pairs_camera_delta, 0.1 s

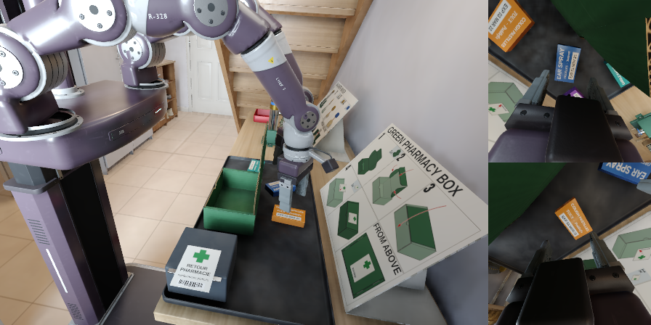R 130 94 641, 2 88 47, 61 -38 69, 76. L 131 15 798, -14 88 45, -44 -46 77, 76. Base. Camera 475, 6 -88 -48

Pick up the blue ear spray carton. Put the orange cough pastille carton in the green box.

R: position x=-1 y=-5 z=+25 rotation rx=-0.3 ry=-15.9 rz=-8.0 | L: position x=-2 y=+9 z=-3 rotation rx=+0.0 ry=+0.0 rz=-0.1 | base forward=+0 left=+0 turn_left=+0.0
